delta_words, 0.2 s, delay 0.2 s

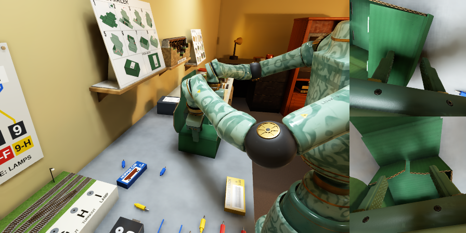R 172 378 864, -1 100 -1, 94 1 -34, 76. L 92 369 654, 12 94 33, -33 35 -88, 47. Base. Camera 465, 0 42 91, 100 -1 0

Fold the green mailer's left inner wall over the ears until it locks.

R right 1 down 8 tipaway 0 close 1 L right 1 down 31 away 4 tipnear 10 tipleft 4 close 3 B500500500
